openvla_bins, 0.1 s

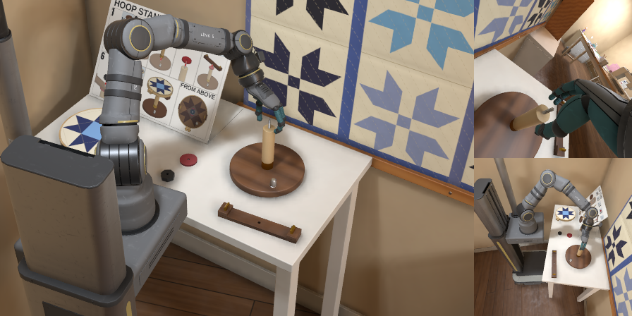R 81 -89 1996, -1 75 66, 71 47 -53, 50, tips 12 8 105, 20 70 105, 5 71 105. Base. Camera 1425, 1 -75 -66

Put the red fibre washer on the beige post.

116 119 123 128 118 119 159 128 128 128 128 128 128 128 128 128 128 128 128
